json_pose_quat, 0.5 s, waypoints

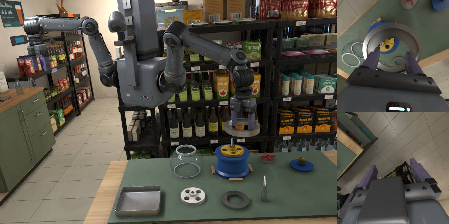R 428 -345 509, 0 0 -100, 0 -100 0, 94. L 210 664 254, -1 0 -100, 23 97 0, 68. Base. Camera 1256 967 716, -79 -51 -34, -52 85 -7
{"right": {"position": [0.428, -0.345, 0.509], "rotation": [0.000, -1.000, 0.000, -0.001], "gripper": 0.094}, "left": {"position": [0.210, 0.664, 0.254], "rotation": [0.004, -0.116, -0.993, 0.000], "gripper": 0.068}, "base": [0.000, 0.000, 0.000]}

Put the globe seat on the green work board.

{"left": {"position": [0.210, 0.767, 0.189], "rotation": [0.003, -0.116, -0.993, 0.000], "gripper": 0.075}}
